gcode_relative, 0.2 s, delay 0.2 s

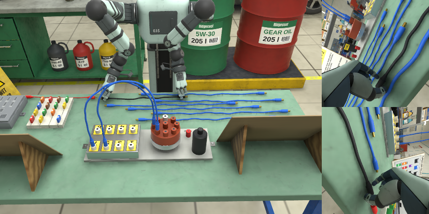R 417 -298 15, -2 -50 -87, 100 -4 0, 14, tips 13 21 104, 13 59 105, 6 36 62, -8 34 55. L 418 84 16, 0 21 -98, -100 3 0, 14, tips 13 -21 104, 13 -58 106, 5 -37 62, -9 -34 55. Base. Camera 1554 -1 856, -78 -1 -63, 0 100 -2

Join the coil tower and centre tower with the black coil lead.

T1 G91 G1 X0.0 Y0.0 Z0.0 A0.0 B0.0 C0.0 S12.8
T1 M100 (thumb) -0.7 1.3 0.2
T1 M100 (index) 0.0 -1.2 -0.2
T2 G91 G1 X0.0 Y0.0 Z0.0 A0.0 B0.0 C0.0 S14.7
